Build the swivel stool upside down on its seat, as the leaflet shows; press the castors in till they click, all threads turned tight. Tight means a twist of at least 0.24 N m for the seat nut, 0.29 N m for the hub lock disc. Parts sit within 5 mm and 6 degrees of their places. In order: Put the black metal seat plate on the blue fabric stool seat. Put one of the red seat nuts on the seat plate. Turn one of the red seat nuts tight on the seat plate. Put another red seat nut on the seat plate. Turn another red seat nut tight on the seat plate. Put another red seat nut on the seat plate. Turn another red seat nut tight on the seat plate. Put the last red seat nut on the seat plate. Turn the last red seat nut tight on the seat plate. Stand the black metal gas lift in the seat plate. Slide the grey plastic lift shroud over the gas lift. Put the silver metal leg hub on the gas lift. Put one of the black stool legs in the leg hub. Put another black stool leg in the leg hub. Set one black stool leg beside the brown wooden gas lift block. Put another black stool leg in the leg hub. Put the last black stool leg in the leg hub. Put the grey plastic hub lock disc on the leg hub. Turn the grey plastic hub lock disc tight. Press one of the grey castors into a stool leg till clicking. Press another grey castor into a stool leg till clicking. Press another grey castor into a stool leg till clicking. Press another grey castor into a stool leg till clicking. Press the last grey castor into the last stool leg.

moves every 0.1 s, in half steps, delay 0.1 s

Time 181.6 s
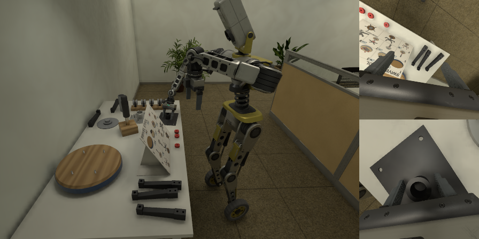C530 R476710608482592466412500548068e522598639 L517600453500600500533500405110e576557413

hold
hold
R500500502
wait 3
R500500500500500500460
R500500500500500500460
R500500500500500500460
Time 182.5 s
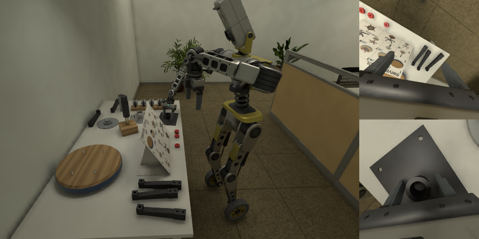C530 R476710608482592466412500548068e522598639 L517600453500600500533500405110e576557413

R500500500500500500460
hold
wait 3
R500466502
R498430504500502500500
R485406517498510502500
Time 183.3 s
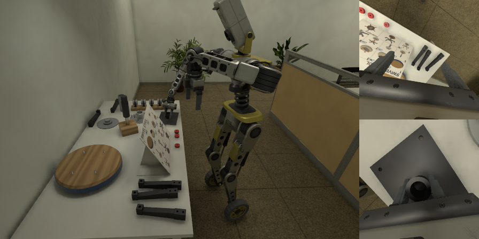C530 R477706609483592466412501548041e522596640 L517601454500600500533500405110e576557413

R482394535498516502500
R477398549500520502500
R472406550500520502500
R472410552500520502500
R472408552500520502500
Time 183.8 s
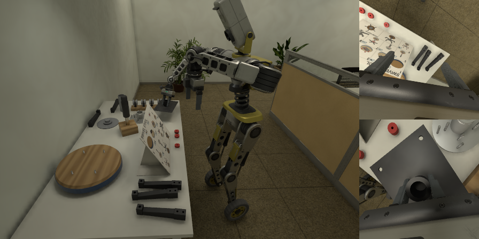C530 R472682619477592469421500561041e533581650 L517600454500600500533500405110e576557413

R472410554500518502500
R472410552498518502500
R472410552498518502500
R472408552500520502500
R474408554500520502500
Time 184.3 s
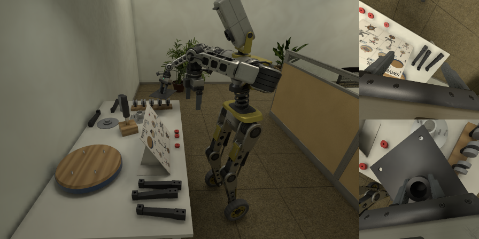C530 R465659634472592474433501574041e545578655 L517600454500600500533500405110e576557413

R474410554500518502500
R474410552500518502500
R474410552500518502500
R474410552500518502500
R477416547500518502500
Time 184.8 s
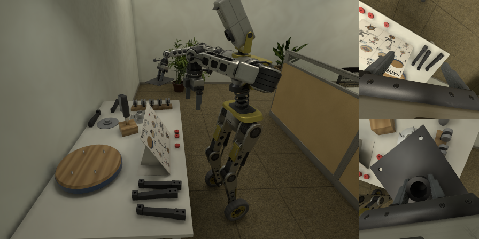C530 R458637650468592479447501585041e548577656 L517600454500600500533500405110e576557413

R486444527500512502500
R495474508
hold
hold
hold
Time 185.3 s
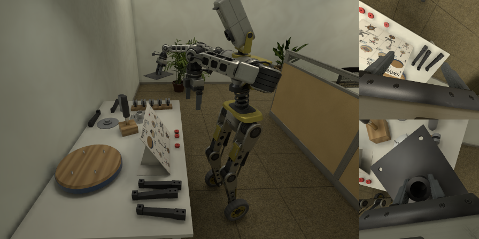C530 R455628655466592481453500588041e546577656 L517600454500600500533500405110e576557413

R502492498
R502492496
hold
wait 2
B501500502
B503500509
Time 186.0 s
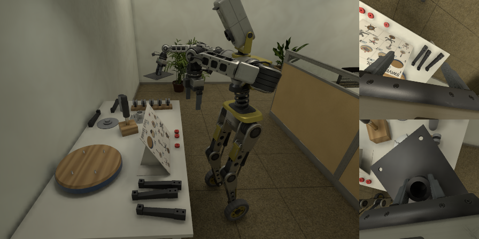C530 R455629654466592481453500588041e546577656 L517600454500600500533500405110e576557413

B505500518
B508500528
R498490496 L502500496 B511500537
B513501546
R501492496 B515501553
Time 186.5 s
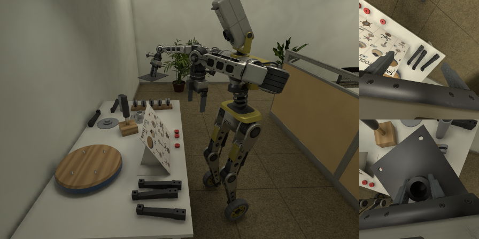C530 R443629641468592479446501584041e533577650 L521600446500600500540500408110e583557411

R503490496 B518501560
L503500497 B520501566
L503502497 B521501571
R503490497 B521502575
B522502577
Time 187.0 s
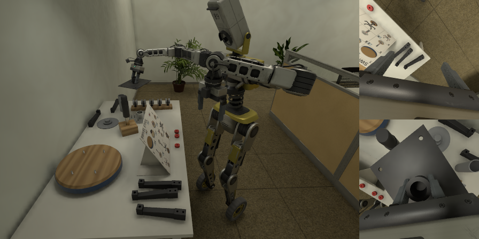C530 R413629597474592472428501569041e498576627 L535600426500600500561500420110e605557406

B523502579
B523501580
B523501579
B522502576
B522502573
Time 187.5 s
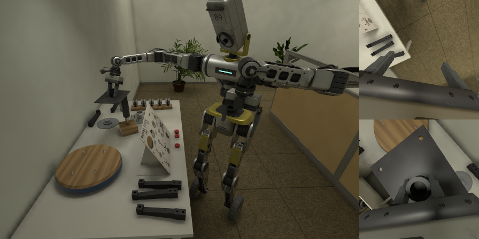C530 R392629532483592465410501544041e465576587 L560601406500600500582500442110e632557408

B520501569
B519501564
B517501558
B515501550
R502490503 B512501542
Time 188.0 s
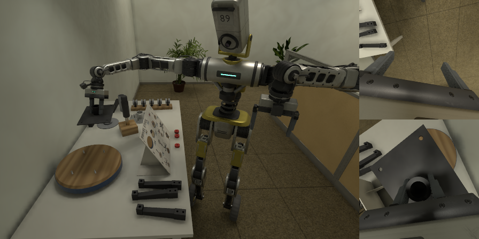C530 R391629475493592462402501520041e447576546 L585601396500600500594500465110e654557416

R502490506 L501498502 B509500534
R501490506 B507500525
B505500515
R500490504 L500500500 B502500506
hold
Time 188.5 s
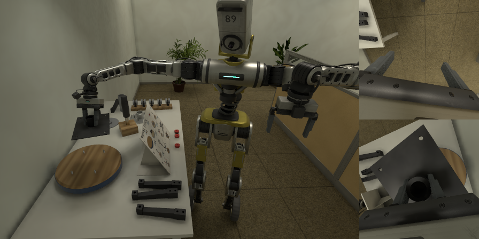C530 R395629449497592461400500508041e442576526 L597600393500600500597500476110e663557422

R501490506
hold
hold
L503500501
hold
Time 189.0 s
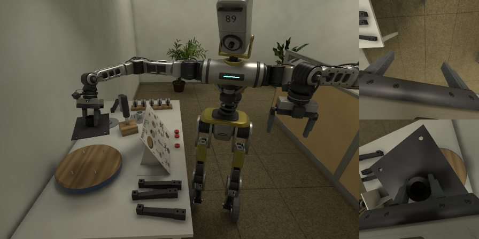C530 R395629450497592461400500508041e442577527 L597600393500600500597500476110e663557422

hold
hold
R503494501 L503504501
R501502502e501512502 L503512501e500512500
R502516504e501526502 L503524501e500526500
R501526502e501536502 L503536501e500536500
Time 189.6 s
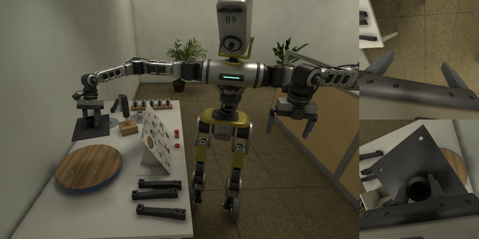C530 R395631449497592461400500508041e442577527 L597603394500600500597500477110e663558422

R503536501e500540500 L503546501e500542500
R503542501e500542500 L503552501e500546500
R503540501e501544502 L500548500e500546500
R501536502e501544502 L501544502e500546500
R501532502e501544502 L503542501e500544500
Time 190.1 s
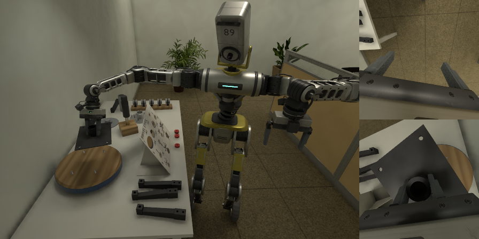C530 R395644449497592461400500508041e442588527 L597615394500600500597500477110e663570422

R502534504e501544502 L503544501e500544500
R503532501e501544502 L503542501e500542500
R503532501e501542502 L503540501e500542500
R501530502e500542500 L503540501e500540500
R501532502e501540502 L502542499e500540500
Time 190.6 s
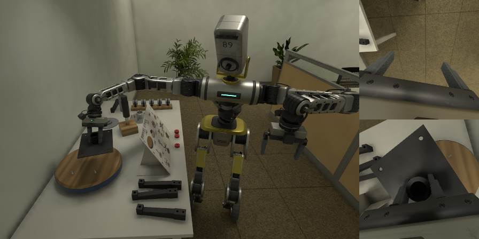C530 R395656449497592461400500508041e442601527 L597627394500600500597500477110e663582422

R501530502e501540502 L500540500e500540500
R504530503e501540502 L501538502e500540500
R503526501e501540502 L503534501e500538500
R501518502e500538500 L503528501e498534501
R501506502e500526500 L503516501e498522501
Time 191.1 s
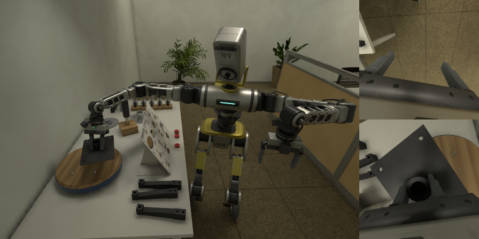C530 R395666449497592461400500508041e442612527 L597638394500600500597500477110e663593422

hold
hold
hold
hold
hold
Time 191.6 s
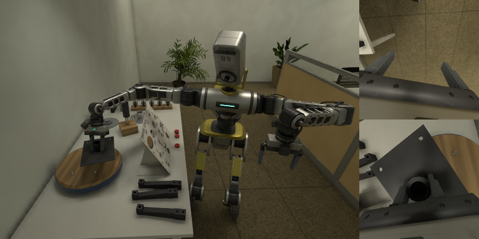C530 R395667449497592461400500508041e442615527 L597639394500600500597500476110e663595422

R496484502500514500500
R489478501500528500500
R488476500498532501500
R489478501500530500500
R495482503500518500500
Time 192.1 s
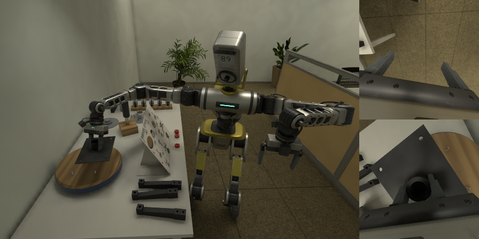C530 R392665449490592462404501528041e442615527 L597639394500600500597500477110e663595422

hold
R503492501
hold
R497496504
R471520514
R444548522
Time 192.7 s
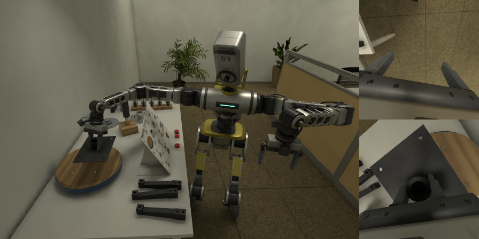C530 R391664450488592463405501532041e442615527 L597639394500600500597500477110e663596422

R433556527 L500500500
R438550525
R451540520
R463534516
R479528512
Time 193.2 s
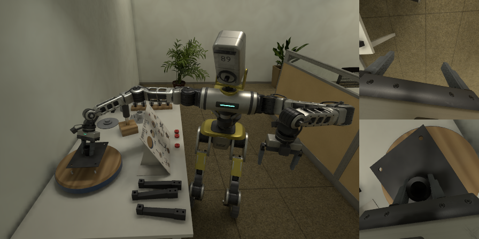C530 R376679455488592463405501532041e440616517 L597639394500600500597500477110e663595422

R490524508
R498520505501500502500
R500516504
R502508504
R501502502
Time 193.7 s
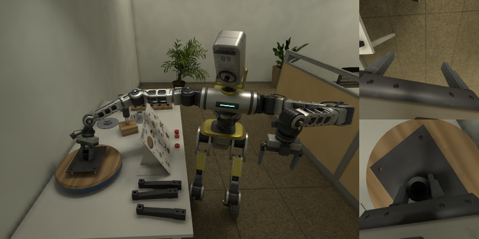C530 R373689456488592463405500532041e440618512 L597639394500600500597500477110e663595422

R501502502
R501504502
R501500502
hold
R501490502
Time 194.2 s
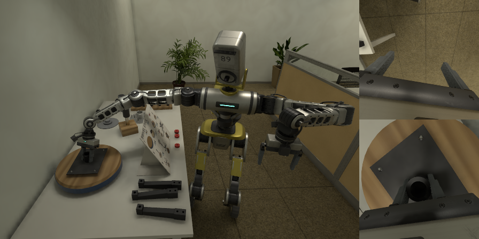C530 R373692456488592463405500532041e440619510 L597639394500600500597500477110e663596422

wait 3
R501488502
hold
R499488503
hold
hold
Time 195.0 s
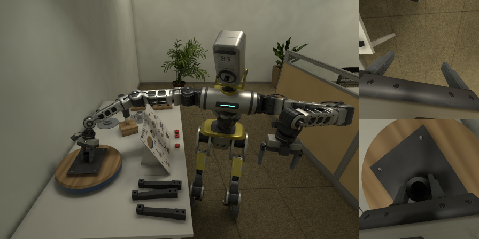C530 R373691456488592463405500532041e440619510 L597639394500600500597500477110e663595422

hold
R501498502
R501506502
R501510502
R501506502
hold
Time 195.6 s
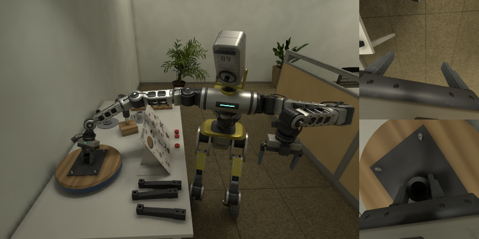C530 R373694456488592463405500532041e440620509 L597639394500600500597500477110e663595422

hold
hold
R503492505
R505492509
R507492512
R507492517
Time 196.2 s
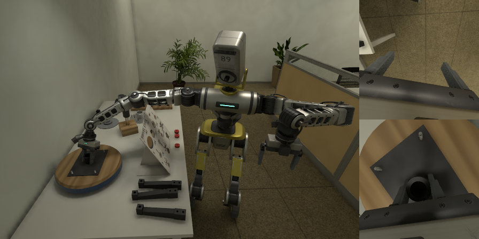C530 R373695456487592463405500532041e440620510 L597639393500600500597500477110e663595422

hold
R506492515
hold
hold
hold
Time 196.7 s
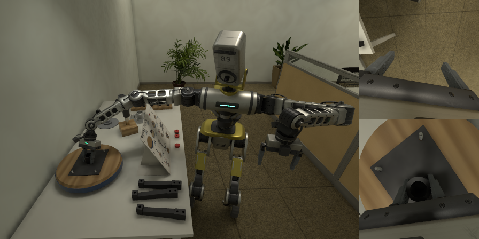C530 R373695457487592462405500532041e440620512 L597639393500600500597500477110e663596422

R510492522
R516492534
R522492549
R529494562
R534494570
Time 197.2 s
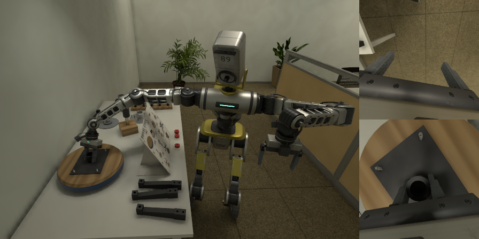C530 R375695460487591461405500532041e440618517 L597639393500600500597500477110e663595422

R533494573
R532494571e517488561 Le500498500
R533496573
R536496574
R537496576
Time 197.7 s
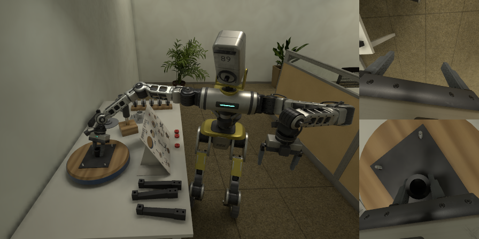C530 R382694473486591461405500532041e444614532 L597639393500600500597500477110e663595422

R534496570505500497500
R532496567
R531496561
R530504559
R525496555
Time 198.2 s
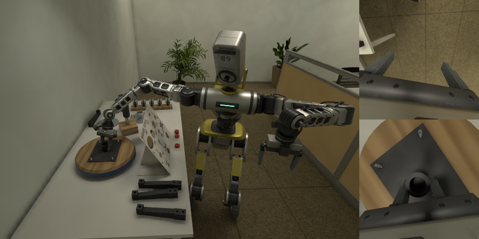C530 R389694485486591461405500532041e449611544 L597639393500600500597500477110e663595422

R523496551
R516496537
R510496522
R507496517
R505496513
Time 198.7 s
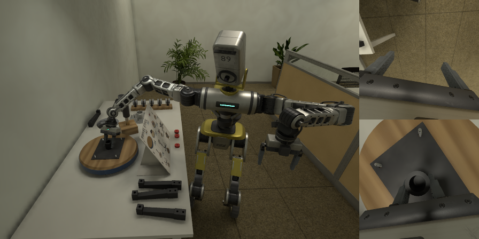C530 R392694491487591462405500532041e452610548 L597639394500600500597500476110e663595422

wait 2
R507494508
R510494506
R514494504
R518494504
R521494505
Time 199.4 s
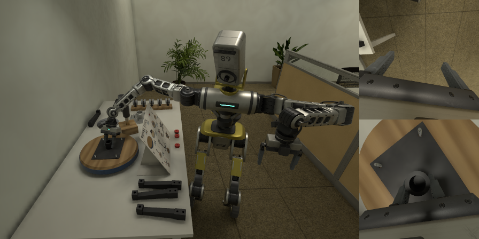C530 R392694491487592462405500532041e452609548 L597639394500600500597500476110e663595422

R523494504
Re508498510
hold
R508494502
R503494501
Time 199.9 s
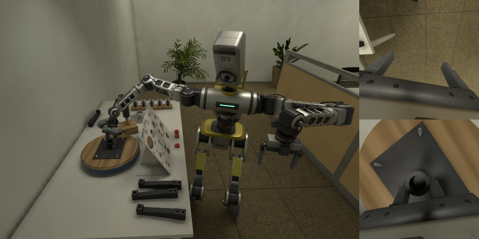C530 R394694491486592463406499533041e453609550 L597639394500600500597500477110e663596422

hold
R503494501
hold
hold
R502500499502498499527
hold
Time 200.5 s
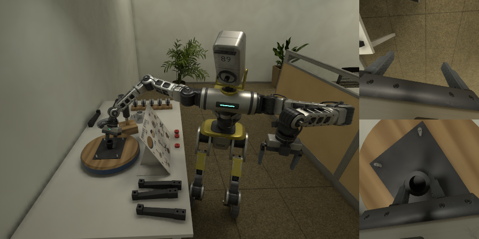C530 R394694491487592463406500533041e453609549 L597639394500600500597500477110e663596422

hold
hold
hold
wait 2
R501502502
R501504502
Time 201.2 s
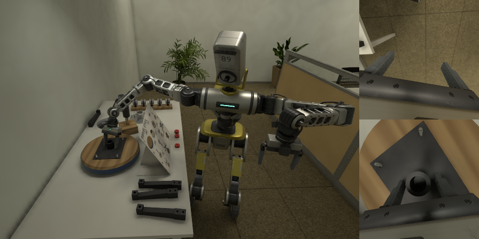C530 R394694491488592463405500532068e452609549 L597639394500600500597500477110e663596422

hold
hold
hold
R504470511500502500500
R510440518500508500500
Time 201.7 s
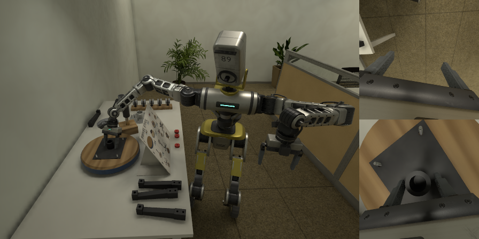C530 R395694491488592463405500532068e452609549 L597639394500600500597500477110e663596422

R519428497503526496500
R524432464504542491500e506458499
R529438445505550488500e498464488
R530440438503552489500
R531442435501552490500
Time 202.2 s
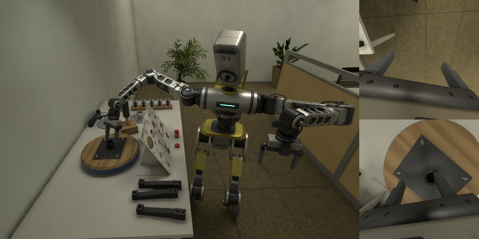C530 R401676485483594471421504561068e456599551 L597639394500600500597500477110e663595422

R533442434500552488500
R533442434500552487500
R533442434498552488500
R532442433499552489500
R530444438497550490500
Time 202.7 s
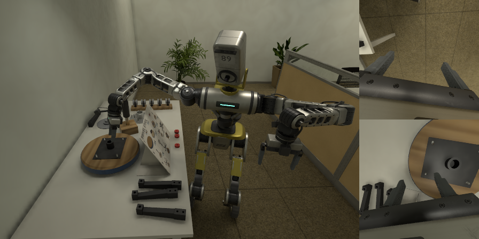C530 R410659467481596481459510591068e452596543 L597639394500600500597500477110e663595422

R518466463496532493500
hold
hold
hold
hold
hold
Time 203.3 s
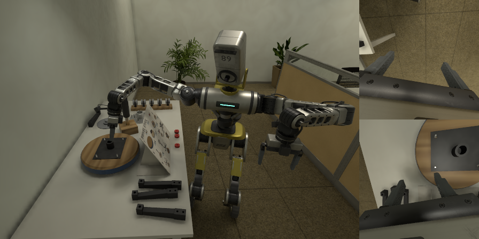C530 R413653460481597483478513597068e448598538 L597639394500600500597500477110e663595422

R499500498
hold
R499500498
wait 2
B499500499
B494500493
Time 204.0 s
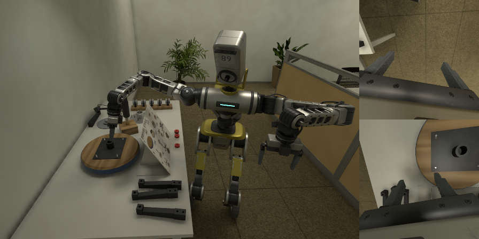C530 R413653460481597483478513597068e448598537 L597639394500600500597500477110e663595422

B485500482
B474501469
R499498505500500500500e499508503 L499498503 B464501457
B455502447
L498498501 B448503439
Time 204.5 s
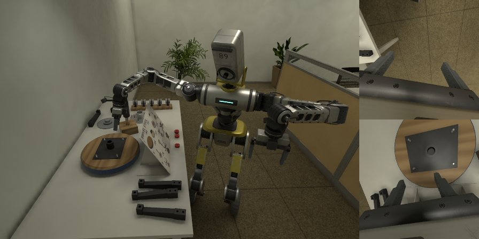C530 R412653490480597485488512599068e454599558 L588639404500600500594500466110e658595424

R502498503 B442504432
B439504428
L499500501 B437504426
R500500500 B438504426
B440504429
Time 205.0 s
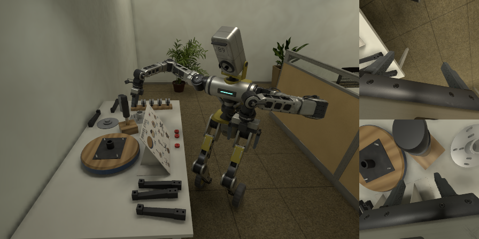C530 R426653564476597491515513598068e483599617 L572639434500600500582500442110e645595434

B445504434
L501500498 B450503440
R499500497 B458502449
L501500498 B467502460
R497500496 B477501472
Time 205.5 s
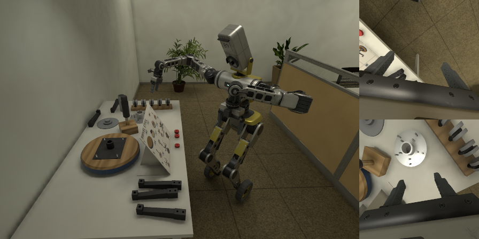C530 R452653622475597496537513592068e522599663 L565639462500600500566500425110e635595446

R498500495 B487500485
L501502498
hold
R499500497
hold
